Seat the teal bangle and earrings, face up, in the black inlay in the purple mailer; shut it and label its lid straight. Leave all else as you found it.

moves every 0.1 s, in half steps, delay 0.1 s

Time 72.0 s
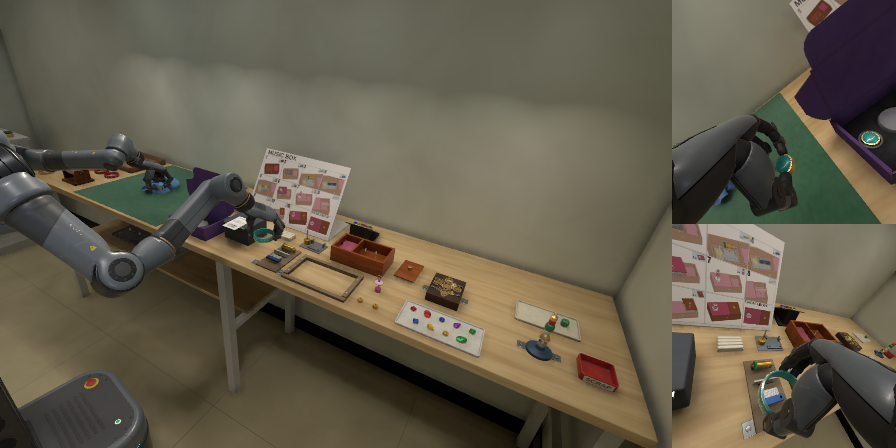C527 R451634499494598517595500532062t517507623i527584625m506586625r485579621e387617408 L334634572505600501452503412012t517474608i526436609m506455564r487458557e232603541

L568512438500494500500e573528499
L580512447500494500500e587524498
L588510456500494500500e596518495
L593510460500494500500e602512492
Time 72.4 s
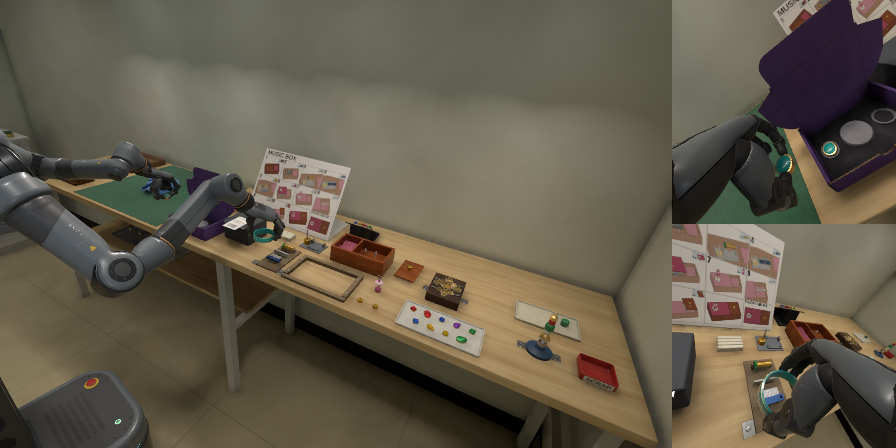C527 R451634499494598517595500532062t517507623i527584625m506586625r485579621e387616408 L350637559505600500456502410012t517474608i526436609m506455564r487458557e250608540

L593512465500494500500e599506487
L596510463499494498500e600500481
L594510462499492498500e597494476
L592512463500494500500e594490471
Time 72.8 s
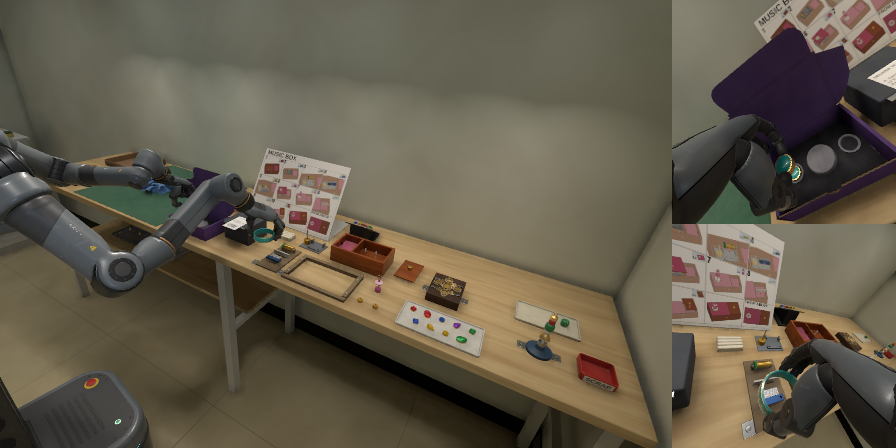C527 R451635499495598517595500532062t517507623i527584625m506586625r485579621e387616408 L371639550504600500461501408012t517474608i526436609m506455564r487458557e272608536

L589514470502494499500e586486469
L568524486
L542540508
L519534517
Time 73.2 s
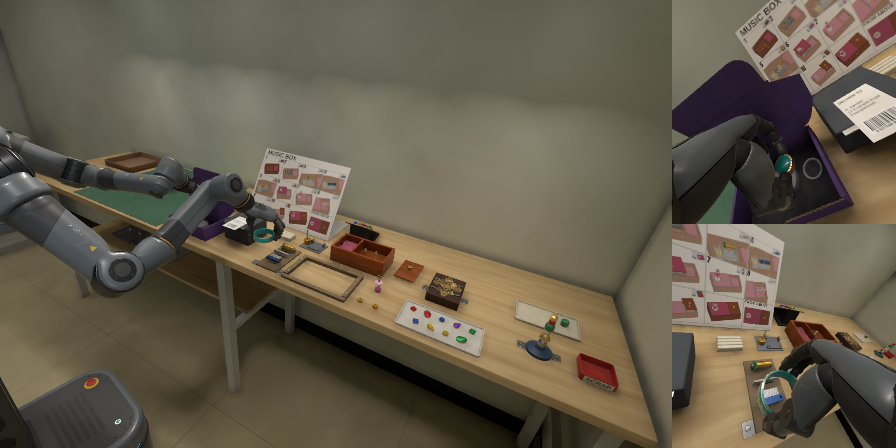C527 R451635499494598517595500532062t517507623i527584625m506586625r485579621e387617408 L388644545504600501464502407012t517474608i526436609m506455564r487458557e287606531

L505516509
L499502503
hold
L498500501500498500500
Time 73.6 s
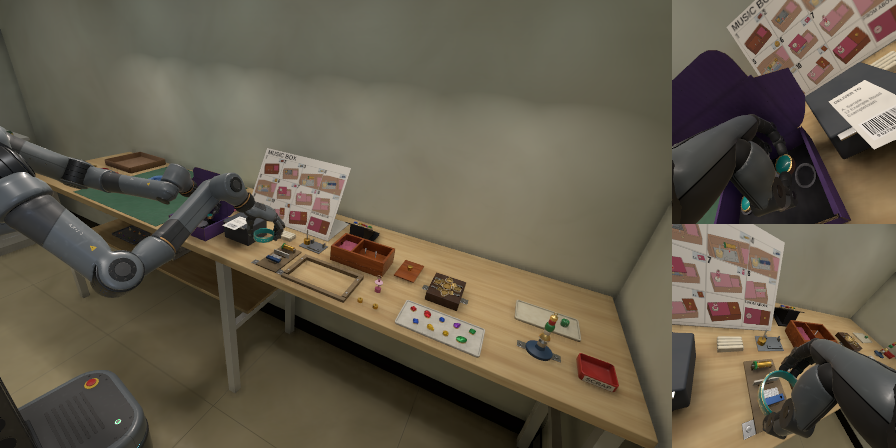C527 R451634499494598517595500532062t517507623i527584625m506586625r485579621e387617408 L390647547504600501464502407012t517474608i526436609m506455564r487458557e287606530

L503512501
L510528501
L509538499
L506536499
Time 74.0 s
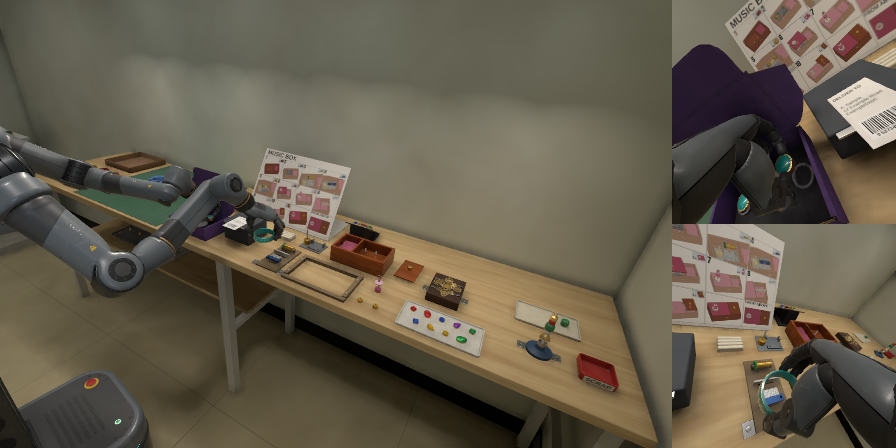C527 R451635499494598517595500532062t517507623i527584625m506586625r485579621e387617408 L391652547504600501465502406012t517474608i526436609m506455564r487458557e289607528

L502534499
L500532500
L498522501
hold
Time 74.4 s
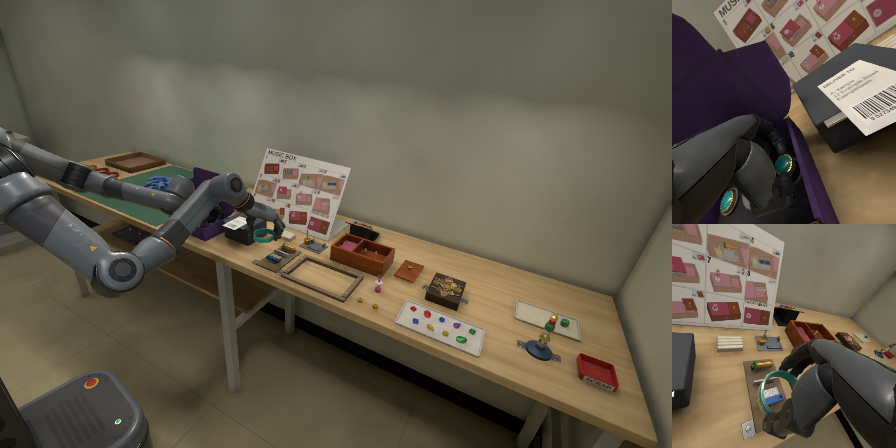C527 R451635499494598517595500532062t517507623i527584625m506586625r485579621e387617408 L392659547504600501465502406012t517474608i526436609m506455564r487458557e289608526

L500500500
hold
Lt502495498i499508496
L499502498t503487495i499514492m500500501r500500501
L498504497t504479491i498521487
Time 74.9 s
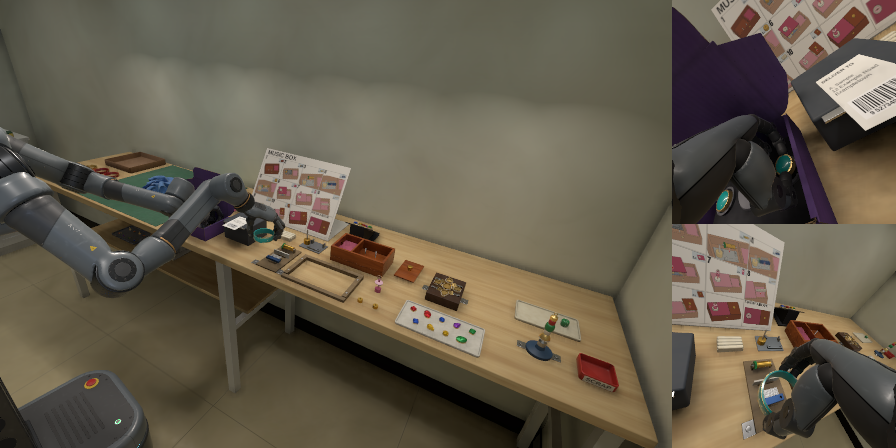C527 R451635499494598517595500532062t517507623i527584625m506586625r485579621e387617408 L392659547504600501465502406012t517474608i526436609m506455564r487458557e289609526

L498506497499500498500t504477489i498523485
L499508498t505476488i498524484m500500499r500500499
L498508501
Lt505478490i498522486
